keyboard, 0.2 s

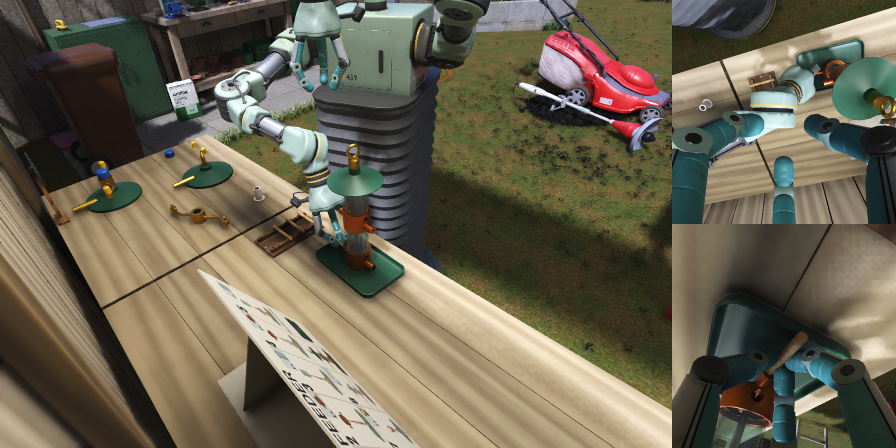R -35 630 749, 24 92 -31, 79 0 61, 5, tips 0 -14 147, 7 5 146, -7 5 145. L -47 263 822, -1 100 0, 83 0 -55, 39, tips 0 28 146, 24 -14 147, -24 -14 146. Base. Camera 663, -4 61 79, 100 7 0

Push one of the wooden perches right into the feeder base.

R> x5 index 0 1 0 middle 0 1 0
